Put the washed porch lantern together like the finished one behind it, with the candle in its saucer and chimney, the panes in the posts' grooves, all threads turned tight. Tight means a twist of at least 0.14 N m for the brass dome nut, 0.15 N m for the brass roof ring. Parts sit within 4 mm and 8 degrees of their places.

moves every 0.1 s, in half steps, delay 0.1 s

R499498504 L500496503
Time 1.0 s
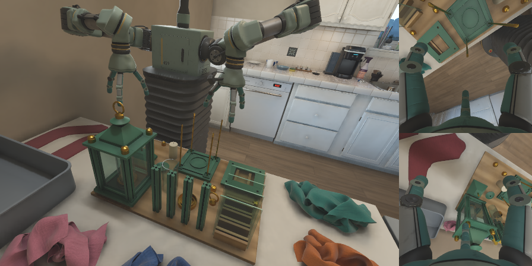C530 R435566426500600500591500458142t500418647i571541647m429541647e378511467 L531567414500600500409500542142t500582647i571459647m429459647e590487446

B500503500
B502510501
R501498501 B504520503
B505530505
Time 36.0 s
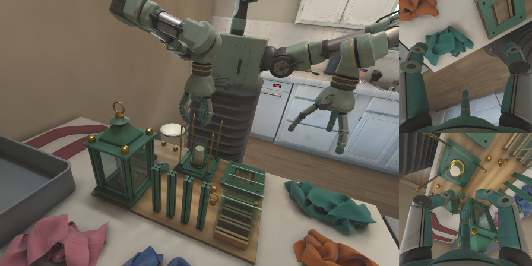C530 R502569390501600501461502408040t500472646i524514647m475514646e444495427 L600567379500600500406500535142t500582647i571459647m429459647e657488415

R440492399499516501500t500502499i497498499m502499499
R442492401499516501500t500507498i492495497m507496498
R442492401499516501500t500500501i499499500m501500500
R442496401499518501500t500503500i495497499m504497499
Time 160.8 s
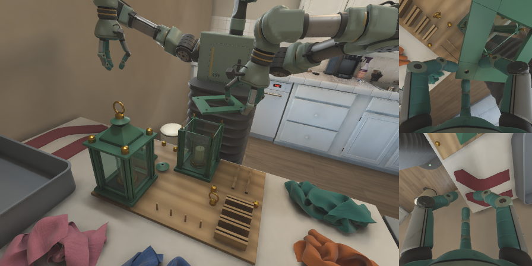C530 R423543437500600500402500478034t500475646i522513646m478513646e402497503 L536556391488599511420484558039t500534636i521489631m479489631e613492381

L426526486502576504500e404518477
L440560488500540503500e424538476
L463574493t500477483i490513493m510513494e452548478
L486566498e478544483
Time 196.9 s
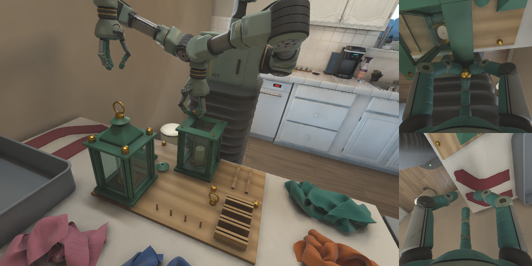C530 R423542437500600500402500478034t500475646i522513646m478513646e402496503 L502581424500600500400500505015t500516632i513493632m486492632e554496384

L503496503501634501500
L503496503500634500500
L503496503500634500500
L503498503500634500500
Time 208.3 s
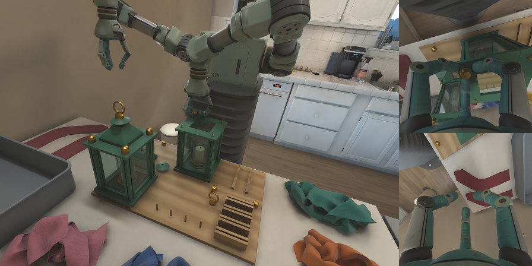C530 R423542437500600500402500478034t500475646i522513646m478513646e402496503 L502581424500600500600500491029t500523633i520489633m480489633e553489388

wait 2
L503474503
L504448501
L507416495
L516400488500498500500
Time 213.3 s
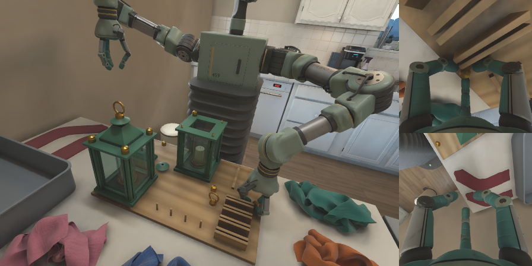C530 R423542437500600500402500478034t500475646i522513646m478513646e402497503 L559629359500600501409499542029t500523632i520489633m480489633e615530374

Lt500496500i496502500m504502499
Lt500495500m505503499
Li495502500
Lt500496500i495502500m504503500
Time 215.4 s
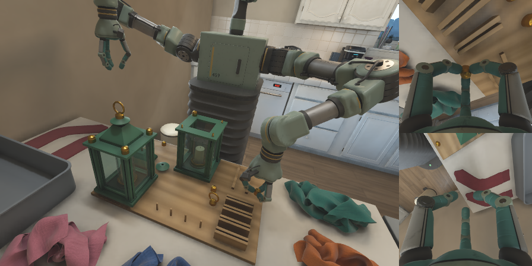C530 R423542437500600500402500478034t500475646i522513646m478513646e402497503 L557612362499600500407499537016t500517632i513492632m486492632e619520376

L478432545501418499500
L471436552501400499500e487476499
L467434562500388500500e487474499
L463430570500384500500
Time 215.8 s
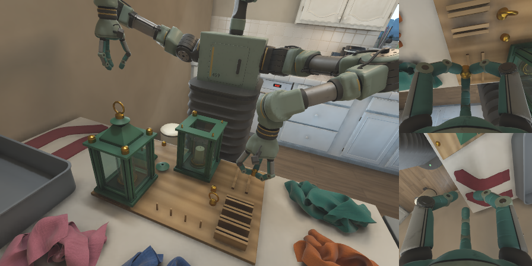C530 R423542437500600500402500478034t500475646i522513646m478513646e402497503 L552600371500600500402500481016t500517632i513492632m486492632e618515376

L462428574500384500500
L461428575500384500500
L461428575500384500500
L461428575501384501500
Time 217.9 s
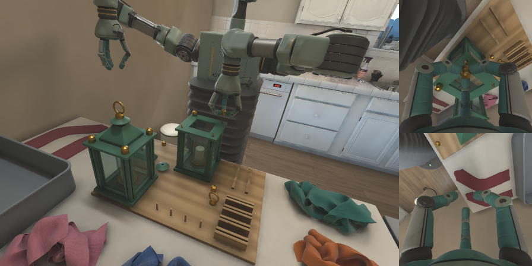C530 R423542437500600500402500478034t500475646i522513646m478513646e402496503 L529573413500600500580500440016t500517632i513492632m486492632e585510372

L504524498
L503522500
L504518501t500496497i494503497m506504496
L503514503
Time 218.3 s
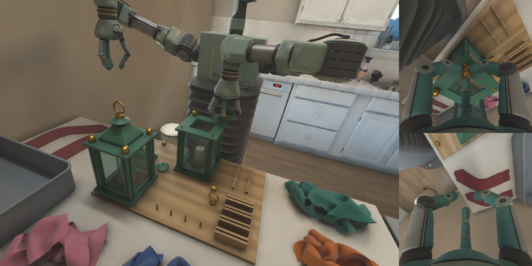C530 R423542437500600500402500478034t500475646i522513646m478513646e402496503 L529577413500600500580500440016t500517632i513492632m486492632e585513372

L503510503
L501510501
hold
hold
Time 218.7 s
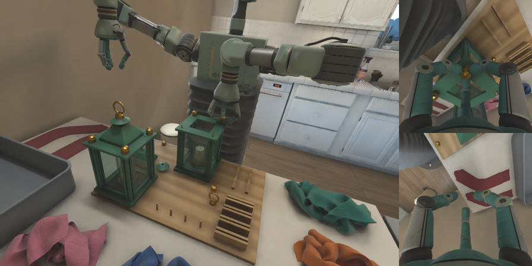C530 R423542437500600500402500478034t500475646i522513646m478513646e402496503 L529580413500600500580500440016t500517631i514492632m486493632e584515371

hold
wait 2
L504498501499544501500
L503498500499590501500i493504496
L503498500500622500500
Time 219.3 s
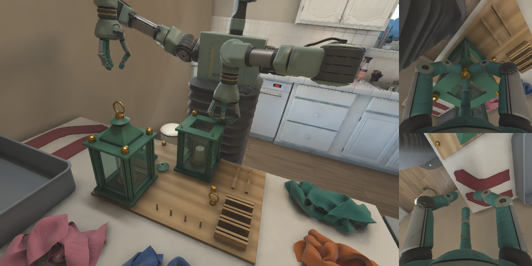C530 R423542437500600500402500478034t500475646i522513646m478513646e402496503 L529580413500600500576500435016t500516631i514492632m486493631e584514372

L503498500500628500500
L503498500500630500500
L503498500500630500500e502462507
L501498499500630500500
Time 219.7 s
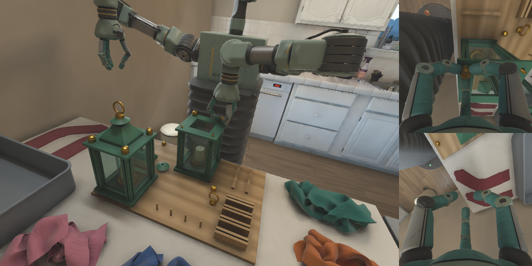C530 R423542437500600500402500478034t500475646i522513646m478513646e402496503 L529580413500600500508500400016t500516631i513492632m486493632e585509373

L501498499500630500500
L501498499500630500500
L500498500500630500500
L500498500500630500500
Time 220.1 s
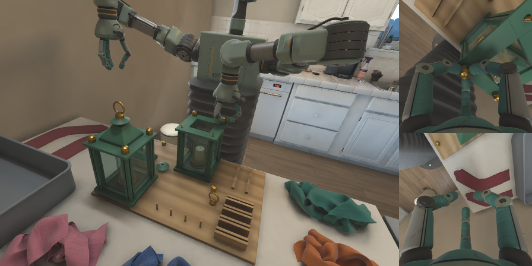C530 R423542437500600500402500478034t500475646i522513646m478513646e402496503 L529580413500600500433500426016t500516631i513492632m486493632e584503374

L500498500500630500500
L500498500500630500500
L501498501500630500500
L501498501500630500500t500497499i494506496m508503496e496474510
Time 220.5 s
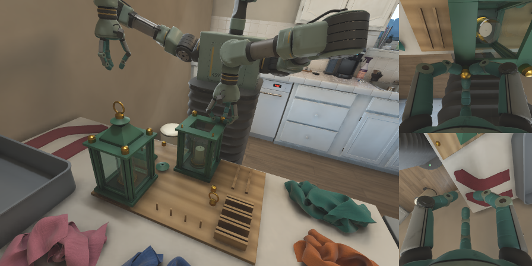C530 R423542437500600500402500478034t500475646i522513646m478513646e402496503 L529580413500600500400500497016t500516631i513492632m485493632e583499375

L501498501501630501500
L501498501500630500500
L501498501500630500500
L501498501500632500500
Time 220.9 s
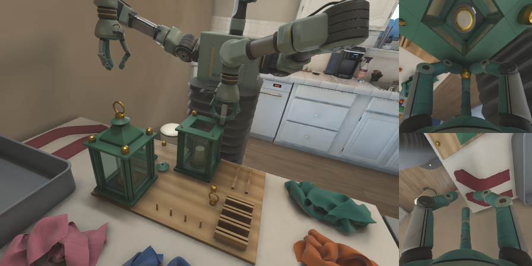C530 R423542437500600500402500478034t500475646i522513646m478513646e402497503 L529580413500600500437500577016t500517631i513493632m486493632e582494378

L501498501500630500500e495480509
L501498501500630500500
L501498501500630500500
L503498503500630500500
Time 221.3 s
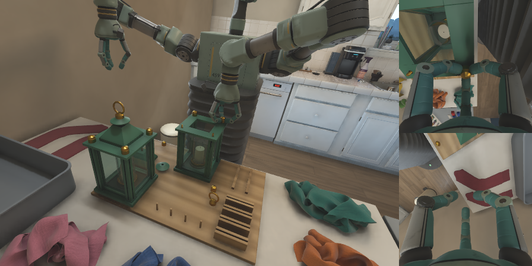C530 R423542437500600500402500478034t500475646i522513646m478513646e402496503 L529580413500600500513500599016t500517631i513493632m486493632e582490379

L503498503500630500500
L503498503500630500500
L503498503500630500500e495484509
L503498503500630500500
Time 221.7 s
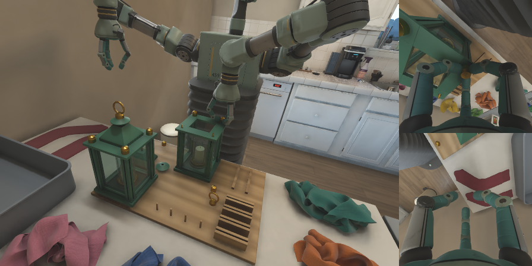C530 R423542437500600500402500478034t500475646i522513646m478513646e402496503 L529580413500600500575500566016t500517631i513493632m486493632e581488380

L504498501500624500500
L504498501500586500500
hold
L504498501500512500500i493505494m507502496
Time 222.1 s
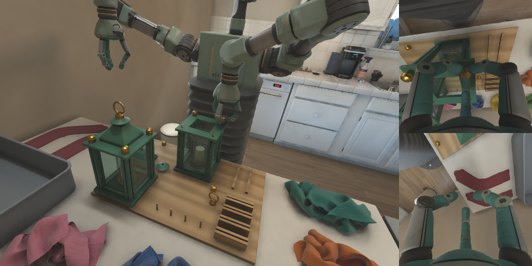C530 R423542437500600500402500478034t500475646i522513646m478513646e402496503 L529580413500600500600500496016t500517631i513493633m486493632e581486382

hold
hold
L504498501500504500500t500497499i495504496m505502497
L504498501500506500500t500499500i498501499m502501499
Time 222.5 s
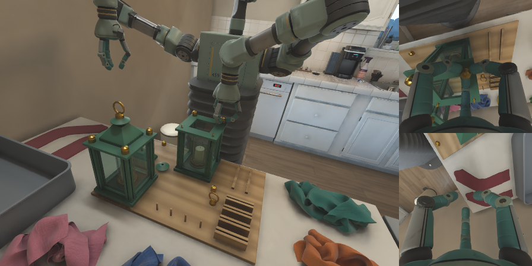C530 R423542437500600500402500478034t500475646i522513646m478513646e402496503 L529580413500600500600500493016t500517631i514493632m486493632e581486382

L503498503500502500500t500501500i501500500m499500500
L503498503500488500500t500503500i501499500m498499500
L501498501500448500500t500503500i502499500m498499500
L501500501500406500500
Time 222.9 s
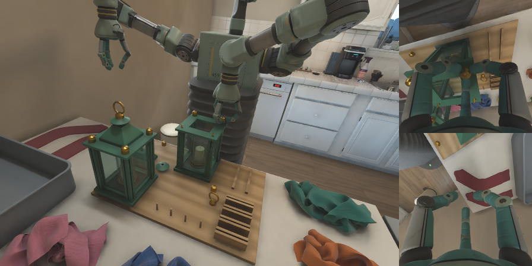C530 R423542437500600500402500478034t500475646i522513646m478513646e402496503 L529580413500600500600500496020t500519632i515491633m485492632e580486381

L503498500499378501500e504512493
L504498501499370501500i502499500m499499500
L503498503500368500500
L503498503500366500500
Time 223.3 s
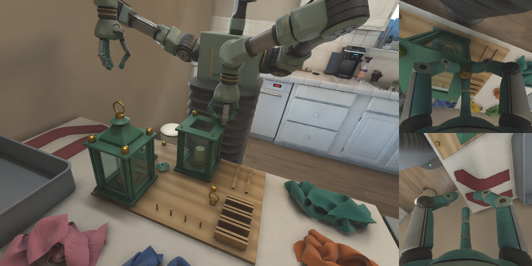C530 R423542437500600500402500478034t500475646i522513646m478513646e402496503 L529580413500600500583500556022t500520632i516491633m484491632e581487380

L501498501500366500500t500501501m499499501e504516493
L503498500499366501500
L501498501499368501500
L503498503500368500500
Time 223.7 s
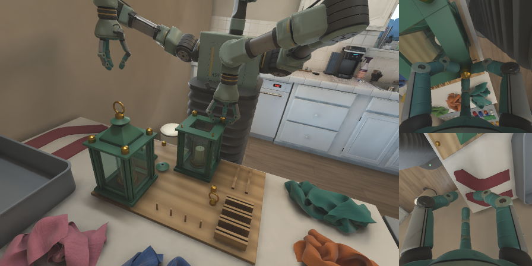C530 R423543437500600500402500478034t500475646i522513646m478513646e402497503 L529580413500600500503500600025t500521633i518490633m483490633e582491379

L503498503500366500500
L503498500499366501500
L504498501499366501500e505518491
L503496503500368500500
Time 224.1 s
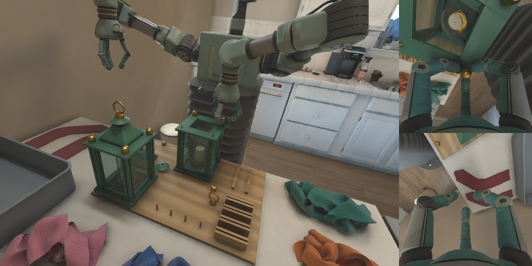C530 R423542437500600500402500478034t500475646i522513646m478513646e402496503 L529580413500600500428500570025t500521633i518490633m483490633e583495377

L503498503500368500500
L501498501500366500500
L501498501499366501500
L501498501499366501500
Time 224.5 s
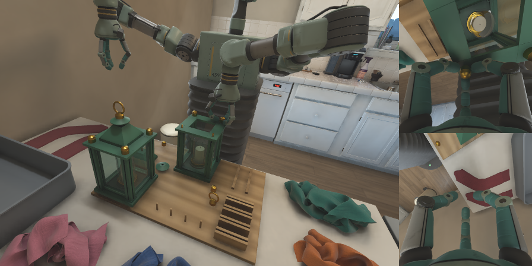C530 R423542437500600500402500478034t500475646i522513646m478513646e402496503 L529580413500600500400500504025t500521633i518490633m483490633e583498376

L504498501500366500500e503522494
L504498501500366500500
L503498503500368500500
L503498503500368500500
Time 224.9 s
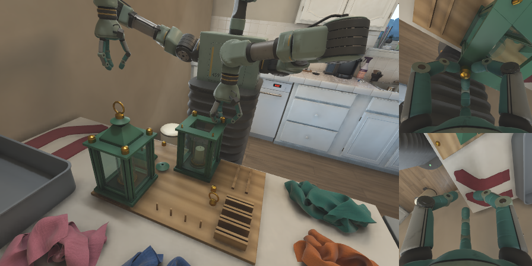C530 R423542437500600500402500478034t500475646i522513646m478513646e402496503 L529580413500600500430500428025t500521633i518490633m483490633e584502374

L501498501500368500500
L501498501500366500500
L501498501500366500500
L503498503499366501500t500495500i496502500m504502500
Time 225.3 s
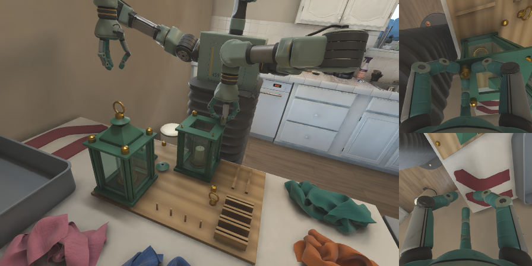C530 R423542437500600500402500478034t500475646i522513646m478513646e402496503 L529580413500600500506500400025t500521633i518490633m483490633e584508373

L503498503499366501500m505503500e503528494
L504498501500374500500t500495500i495503500
L503498500500414500500t500501500i495503500m500500499
L501498501500466500500t500499499i498501498m502502498
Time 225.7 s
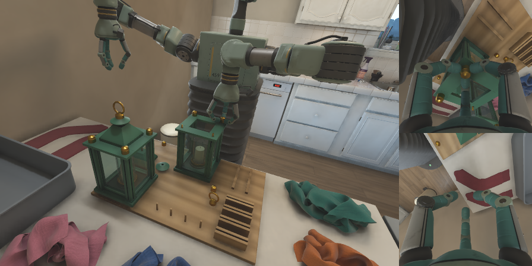C530 R423542437500600500402500478034t500475646i522513646m478513646e402497503 L529580413500600500577500437018t500517633i515492633m486492633e585514372

L501498501500534500500t500497498i495502496m506504496
L503498500500588500500t500494497i492503494m509505495
L503496500500622500500t500496497i494502496m506503496
L501496501500632500500t500497498
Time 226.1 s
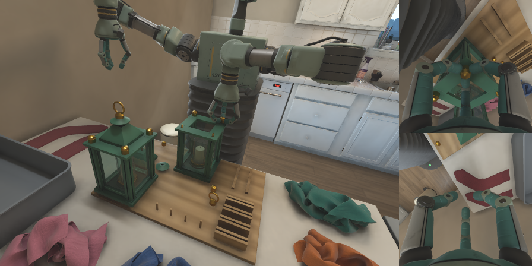C530 R423542437500600500402500478034t500475646i522513646m478513646e402496503 L529580413500600500573500432016t500516632i514492633m486492633e585514372

L501496501500634500500t500497498i494504496m507503496
L501496501500634500500t500496497i493505495m508504495
L501496501500634500500t500495497e498464509
L503496503500634500500
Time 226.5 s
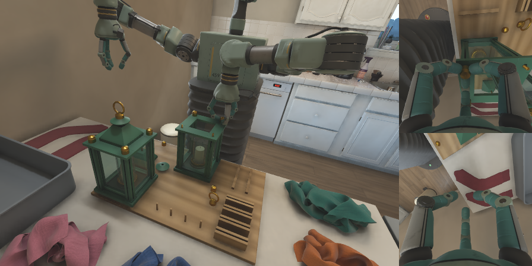C530 R423542437500600500402500478034t500475646i522513646m478513646e402496503 L529580413500600500499500400016t500516632i514493633m486492633e584508373

L503496503500634500500m508504495
L503496503501634501500
L503496500500634500500
L504496501500634500500
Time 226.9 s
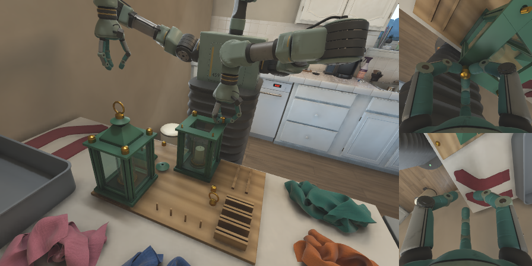C530 R423542437500600500402500478034t500475646i522513646m478513646e402496503 L529580413500600500425500434015t500516632i514493632m487492632e584502374

L503496503500634500500
L503496503500634500500e496472510
L503496500500634500500m509503494
L503496500500634500500
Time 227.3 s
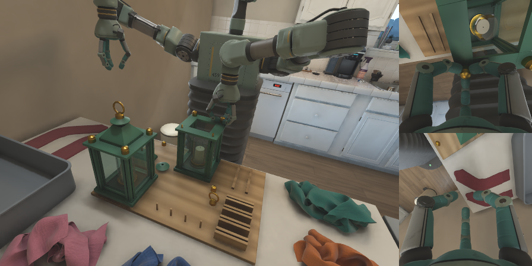C530 R423542437500600500402500478034t500475646i522513646m478513646e402496503 L529580413500600500401500511015t500516632i514493632m486492633e583498376

L503496503500632500500
L504496501500632500500
L503496500500634500500
L503496500500634500500e496478510
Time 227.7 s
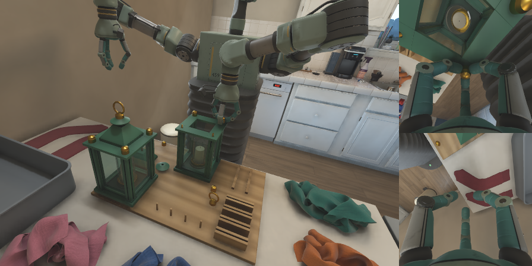C530 R423542437500600500402500478034t500475646i522513646m478513646e402496503 L529580413500600500441500581015t500516632i514493632m487492632e582494377

L503496500500634500500
L501496501500634500500
L503496500500634500500
L503496500500634500500
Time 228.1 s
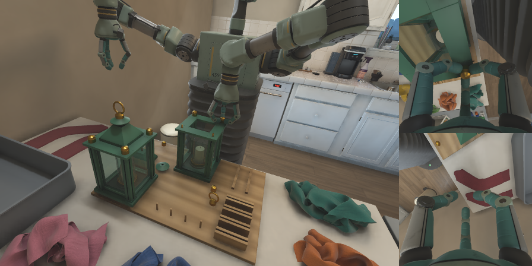C530 R423542437500600500402500478034t500475646i522513646m478513646e402496503 L529580413500600500521500598015t500516632i514493632m487492632e582490379

L503496500500634500500
L501496501500634500500
L501496501500634500500e493482510
L501496501500626500500
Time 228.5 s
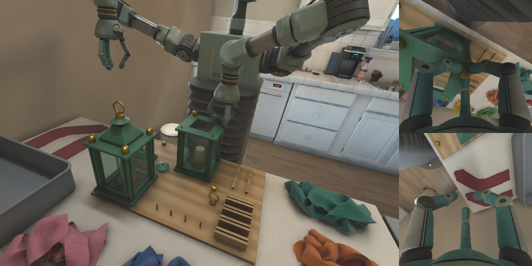C530 R423542437500600500402500478034t500475646i522513646m478513646e402496503 L529580413500600500592500540015t500516632i514493632m487492632e581487381

L503496500500588500500
hold
Lt500496498i494503497m507503495
Lt500497498i495502497
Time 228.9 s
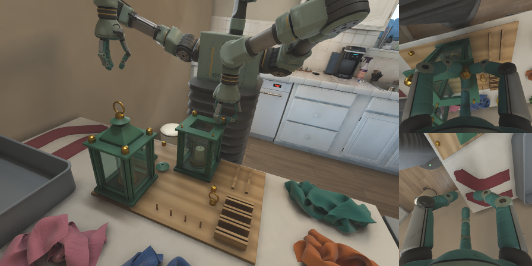C530 R423542437500600500402500478034t500475646i522513646m478513646e402496503 L529580413500600500600500493015t500516632i514493632m487492632e580485382

Li494503497
Li495502497m506503496
L503496503500504500500t500499499i498501499m502501499
L503496503500506500500t500501500i501500500m499500500
L503496503500504500500t500502500i502499500m498499500
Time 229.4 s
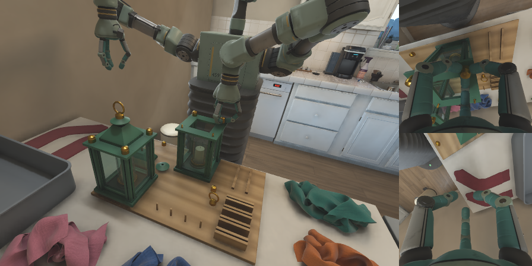C530 R423542437500600500402500478034t500475646i522513646m478513646e402496503 L529580413500600500600500491017t500517632i515493633m487492633e581485382

L501498501500490500500t500503500i503498500m497498500
L503498503500448500500t500503500
L503498503500406500500
L504498501500378500500i501499500m499499500
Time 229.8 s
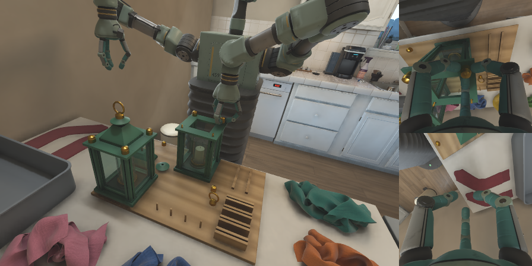C530 R423542437500600500402500478034t500475646i522513646m478513646e402496503 L529580413500600500600500508023t500520632i518491633m484490633e580486381

L503498500500370500500m499500500e503512494
L504498501500366500500i500499499
L503498503500366500500
L503498503500366500500
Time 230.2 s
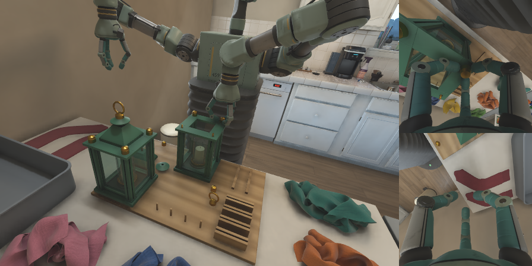C530 R423542437500600500402500478034t500475646i522513646m478513646e402496503 L529580413500600500563500578025t500521632i518490633m483490633e581488380

L501498501500366500500
L501498501499366501500
L503498503500366500500
L504498501500366500500e504518493
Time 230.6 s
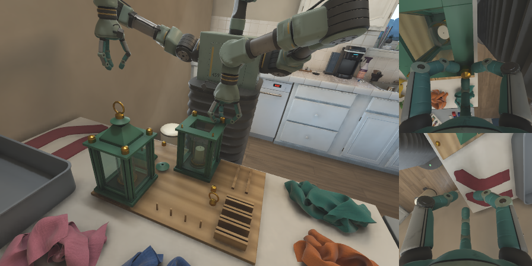C530 R423542437500600500402500478034t500475646i522513646m478513646e402496503 L529580413500600500474500596025t500521632i518490632m483490633e582492378

L503498500500366500500
L504498501500366500500
L503498503500366500500
L503498503500368500500
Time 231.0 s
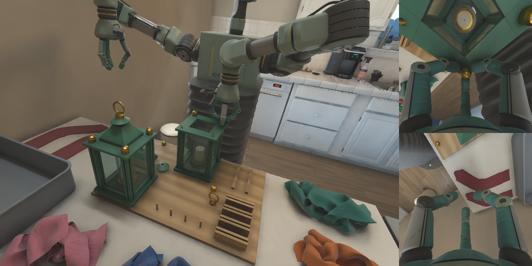C530 R423542437500600500402500478034t500475646i522513646m478513646e402496503 L529580413500600500416500554025t500521632i518490632m483490633e583495377

L501500501500368500500
L501498501500366500500e501522493
L501498501499366499500
L503498503499366499500
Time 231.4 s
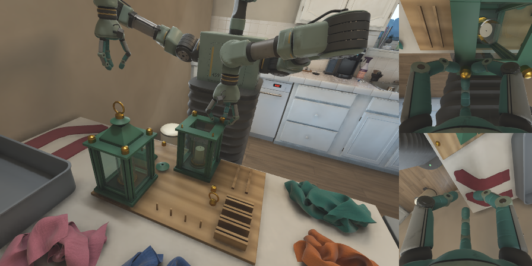C530 R423542437500600500402500478034t500475646i522513646m478513646e402496503 L529580413500600500407500464025t500521632i518490632m483490633e584500375

L503500503500366500500
L504498501499366501500
L504498501500366500500
L503498500500368500500
